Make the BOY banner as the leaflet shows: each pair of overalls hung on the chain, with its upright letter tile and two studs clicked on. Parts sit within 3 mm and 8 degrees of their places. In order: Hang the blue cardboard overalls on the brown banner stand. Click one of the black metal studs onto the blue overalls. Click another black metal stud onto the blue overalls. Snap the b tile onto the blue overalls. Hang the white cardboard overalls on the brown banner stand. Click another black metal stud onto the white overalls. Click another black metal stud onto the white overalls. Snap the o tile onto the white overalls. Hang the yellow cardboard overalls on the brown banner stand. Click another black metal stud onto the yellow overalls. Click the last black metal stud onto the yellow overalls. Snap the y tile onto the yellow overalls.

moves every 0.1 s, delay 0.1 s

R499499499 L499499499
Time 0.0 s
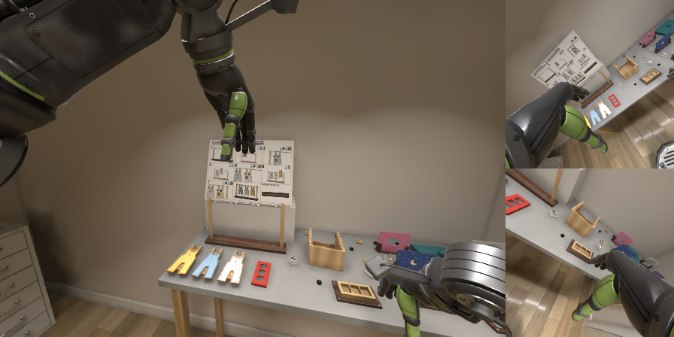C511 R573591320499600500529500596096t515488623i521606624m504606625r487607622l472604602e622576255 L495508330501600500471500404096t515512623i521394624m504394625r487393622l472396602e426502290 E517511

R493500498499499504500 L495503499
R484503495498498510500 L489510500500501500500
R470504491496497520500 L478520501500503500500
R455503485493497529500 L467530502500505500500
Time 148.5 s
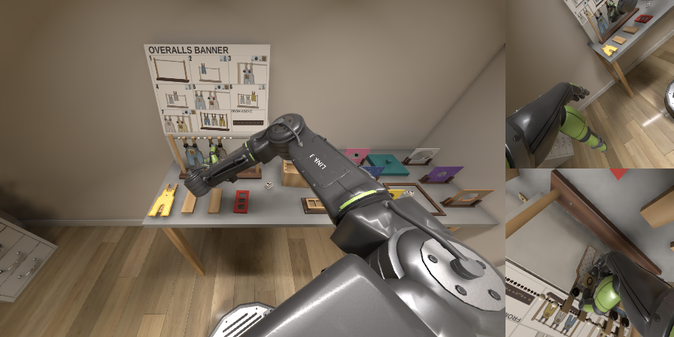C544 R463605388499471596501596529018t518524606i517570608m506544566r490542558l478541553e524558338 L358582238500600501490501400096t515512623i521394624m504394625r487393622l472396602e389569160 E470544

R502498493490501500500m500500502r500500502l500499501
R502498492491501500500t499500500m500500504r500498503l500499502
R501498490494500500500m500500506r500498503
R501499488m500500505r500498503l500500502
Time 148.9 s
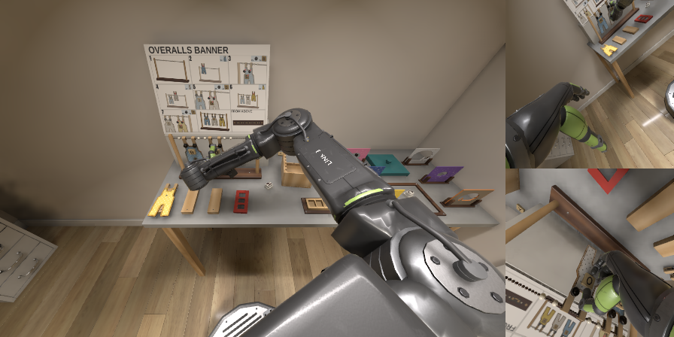C544 R463605385500485599502599515018t518524606i517570608m506543568r490541560l478540554e526555338 L358582238500600501490501400096t515512623i521394624m504394625r487393622l472396602e389569160 E470544

R501500488m500500504r500499503
R501500491500500501500l500500502
Rr500500502
Rl500500502
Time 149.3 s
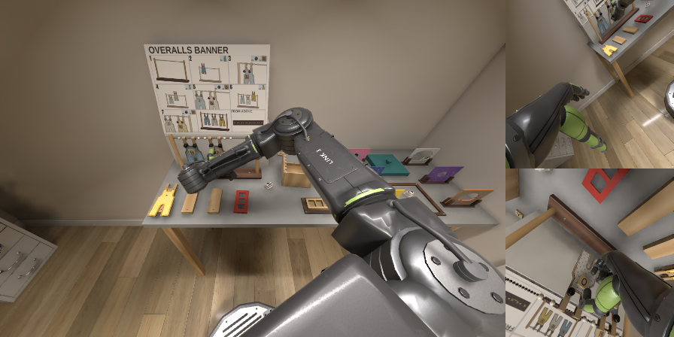C544 R463606380500488599501599512018t517524606i517570608m506543574r490539564l478540557e526555339 L358582238500600501490501400096t515512623i521394624m504394625r487393622l472396602e389569160 E470544

Rr500501501
Rr500501501l500500502
Rl501499502
Rt500500501i500502502m500500501
Rt501495509i499509511m499501512r499500503
Rt502482516i501522516m498511532r499502527l501497513
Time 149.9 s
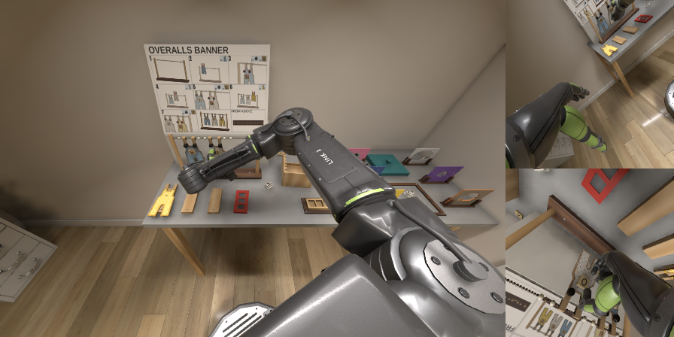C544 R463606380500488599501599512019t517523607i517571610m506543575r490540566l479539560e526555339 L358582238500600501490501400096t515512623i521394624m504394625r487393622l472396602e389569160 E470544

Rt499471515i503528513m498540546r497527551l499509537
Rt500472507i504521505m498559536r497556549l495542546
Rt498482500i504509500m500549516r498555526l491561528
Rt498493499i502505499m500522501r501534504l494553503
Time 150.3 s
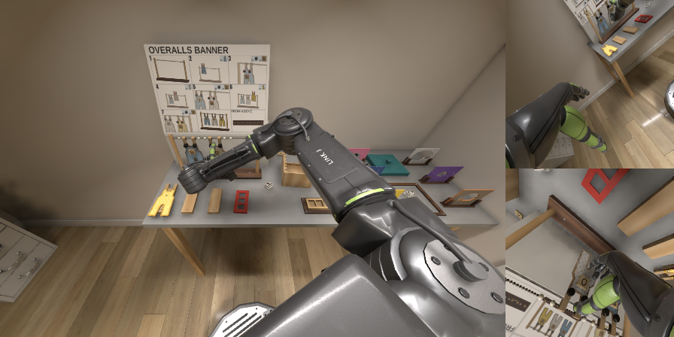C544 R463606380500488599501599512090t518492624i520602625m504591626r487580623l476564607e526555338 L358582238500600501490501400096t515512623i521394624m504394625r487393622l472396602e389569160 E470544

Rm500508499r501516498l499522495
Rt499499500r500510498l501509496
R502499495499500500500t499512501i500488501m500488500r500491499l500494503
R502499487498500502500t500511501i500484501m500488500r500489500l500495503e499497501
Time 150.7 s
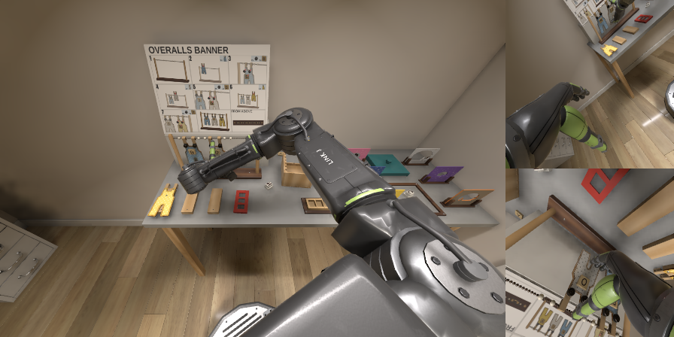C544 R463606380500488599501599512096t515488623i521606624m504606625r488604622l473600604e526555339 L358582238500600501490501400096t515512623i521394624m504394625r487393622l472396602e389569160 E470544

R496499479492500507500t500513501i500487500m500489500r500489500l500492504e501497501
R487501473483500515500i500496500m500495500e506500502
R478503474475502523500i500496500m500495500r500496500l500495502e507504502
R471504480471504527500t500503498m500495500r500496500
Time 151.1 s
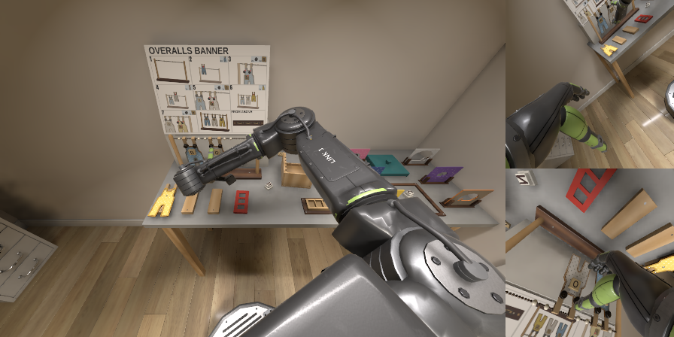C544 R460607372500502600489599498072t515503626i521589625m504592625r488591622l472593608e528554339 L358583238500600501490501400096t515512623i521394624m504394625r487393622l472396602e389569160 E470544

R467505485469508528500t500499500i500497500m500498500r500496500
R467506490467511527500t500510500i500493500m500495499
R467506493467514526500t500504500i500498500m500499500
R468505495467518525500t500512499i500495500m500497500
